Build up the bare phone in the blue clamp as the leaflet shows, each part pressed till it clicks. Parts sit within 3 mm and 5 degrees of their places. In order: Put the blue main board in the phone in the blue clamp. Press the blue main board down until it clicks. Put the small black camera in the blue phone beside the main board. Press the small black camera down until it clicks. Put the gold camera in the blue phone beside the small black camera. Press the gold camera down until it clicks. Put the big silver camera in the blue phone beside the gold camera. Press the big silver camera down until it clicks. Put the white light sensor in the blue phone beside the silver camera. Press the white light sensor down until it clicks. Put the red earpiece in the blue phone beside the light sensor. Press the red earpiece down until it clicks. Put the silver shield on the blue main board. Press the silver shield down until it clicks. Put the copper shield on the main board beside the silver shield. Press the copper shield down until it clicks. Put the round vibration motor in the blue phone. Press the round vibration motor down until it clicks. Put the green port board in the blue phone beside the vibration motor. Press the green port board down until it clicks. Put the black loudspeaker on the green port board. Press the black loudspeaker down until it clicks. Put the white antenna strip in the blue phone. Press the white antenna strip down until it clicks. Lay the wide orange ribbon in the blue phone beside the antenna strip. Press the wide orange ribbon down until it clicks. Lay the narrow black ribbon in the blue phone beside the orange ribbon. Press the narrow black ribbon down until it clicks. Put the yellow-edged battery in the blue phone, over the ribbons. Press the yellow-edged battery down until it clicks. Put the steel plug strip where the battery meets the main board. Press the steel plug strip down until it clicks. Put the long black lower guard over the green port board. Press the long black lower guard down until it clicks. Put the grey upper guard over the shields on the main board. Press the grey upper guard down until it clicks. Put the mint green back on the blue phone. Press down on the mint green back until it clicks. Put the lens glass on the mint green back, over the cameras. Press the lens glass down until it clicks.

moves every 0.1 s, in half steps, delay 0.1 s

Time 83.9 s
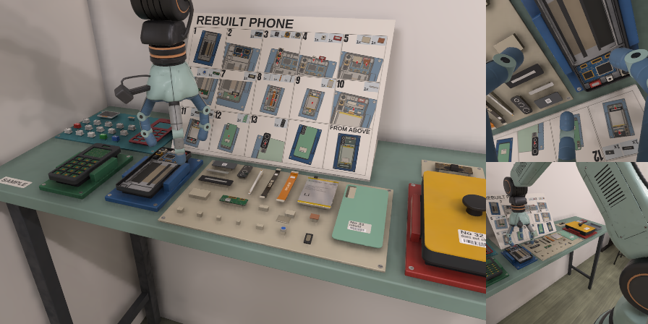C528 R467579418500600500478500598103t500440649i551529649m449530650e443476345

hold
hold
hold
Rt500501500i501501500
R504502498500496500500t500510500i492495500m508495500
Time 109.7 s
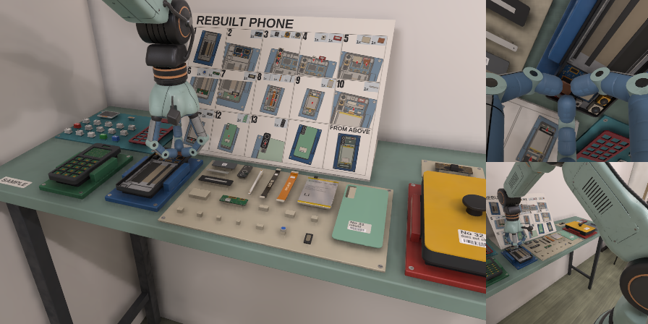C528 R465591427500600499406500535011t500486632i511506632m488507632e444486354

R500500500
hold
hold
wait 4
Ri499500500m501500500
Rt500499500i499500500m501500500
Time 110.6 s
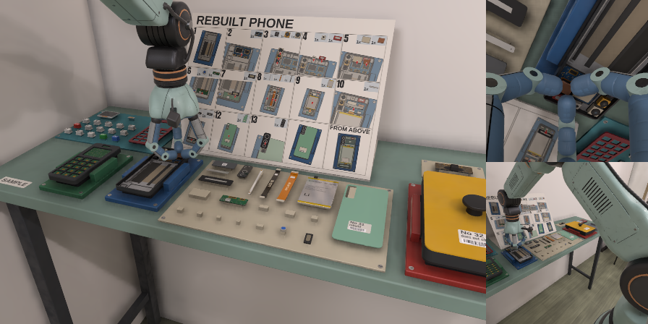C528 R465591427500600499406500535011t500486632i511506632m488507632e444486354

Rt500498500i502501500m498501500
Rt500496500i503502500m497502500
Rt500497500m497501500
Ri502501500
hold
Ri501500500
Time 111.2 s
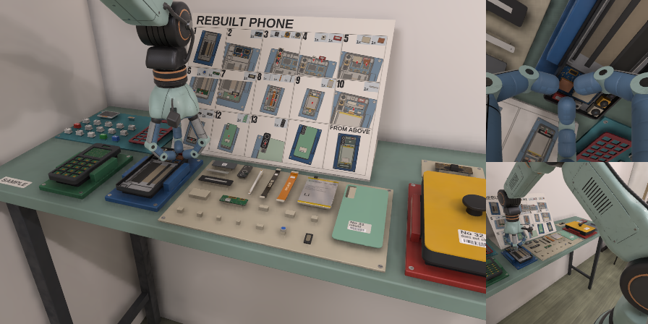C528 R465591427500600499406500535018t500483632i514508632m485508632e444486354

R501498502500508500500m500501500
R500496500500522500500
R500494500500532500500
R500492500500534500500
R500492500500534500500
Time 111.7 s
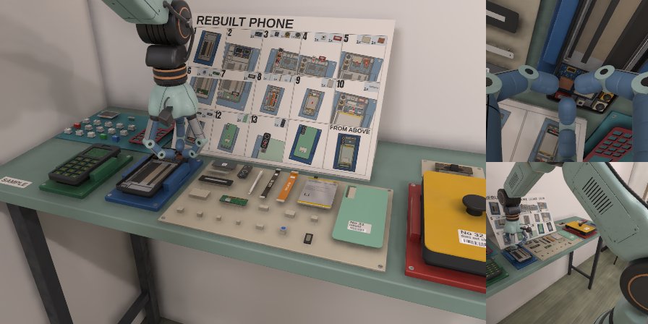C528 R465590427500600499414500551018t500483632i515508632m485509632e444485354

R500492500500534500500
R500494500500534500500
R500494500500534500500
R500492500500534500500
R500492500500534500500
